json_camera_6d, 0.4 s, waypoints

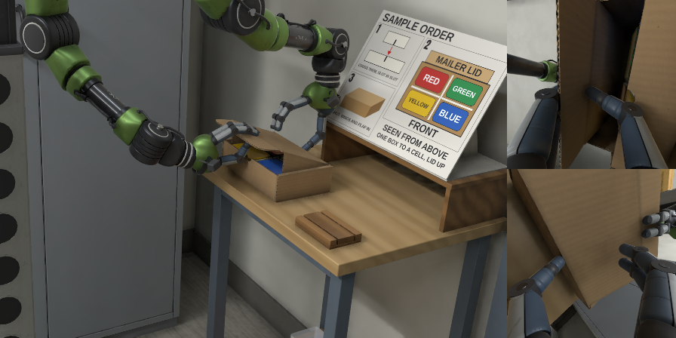R 91 -78 1821, -60 80 -5, -70 -56 -45, 79, tips 0 -49 146, 12 48 147, -12 48 147. L -5 -70 1753, 92 -33 21, 18 84 51, 0, tips 0 0 140, 12 -15 149, -12 -13 149. Base. Camera 706, 7 -92 -38
{"right": {"position": [0.091, -0.078, 1.821], "rotation": [0.390, 0.235, -0.890, -0.697, -0.557, -0.452], "gripper": 0.079, "thumb": [0.000, -0.049, 0.146], "index": [0.012, 0.048, 0.147], "middle": [-0.012, 0.048, 0.147]}, "left": {"position": [-0.005, -0.070, 1.753], "rotation": [0.344, 0.435, -0.832, 0.180, 0.839, 0.513], "gripper": 0.000, "thumb": [0.000, 0.000, 0.140], "index": [0.012, -0.015, 0.149], "middle": [-0.012, -0.013, 0.149]}, "base": [0.000, 0.000, 0.000]}

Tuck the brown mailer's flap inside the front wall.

{"right": {"position": [0.085, -0.075, 1.818], "rotation": [0.382, 0.233, -0.895, -0.695, -0.566, -0.444], "gripper": 0.059, "thumb": [0.000, -0.029, 0.145], "index": [0.012, 0.048, 0.146], "middle": [-0.012, 0.048, 0.146]}, "left": {"position": [-0.006, -0.062, 1.755], "rotation": [0.377, 0.376, -0.847, -0.061, 0.922, 0.382], "gripper": 0.009, "thumb": [0.000, 0.010, 0.142], "index": [0.012, -0.019, 0.148], "middle": [-0.012, -0.018, 0.147]}, "base": [0.000, 0.000, 0.000]}
